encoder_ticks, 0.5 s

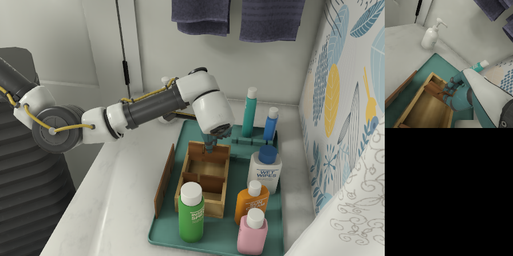R joints 34 39 70 69 -90 -62, 517 -431 96, 3 3 -100, 58 82 4, 1, tips 15 38 123, 23 53 125, 6 53 124, -10 43 55, -22 42 51. Torso joints 455. Base. Camera 188 -989 674, 35 70 -62, 90 -44 1
2438,2496,2843,2835,1019,1341,1,15,38,123,23,53,125,6,53,124,-10,43,55,-22,42,51,455,0,0,2048

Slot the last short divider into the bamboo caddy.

2425,2478,2813,2815,1050,1306,0,17,47,120,23,48,123,5,49,122,-11,42,56,-21,42,51,455,0,0,2048
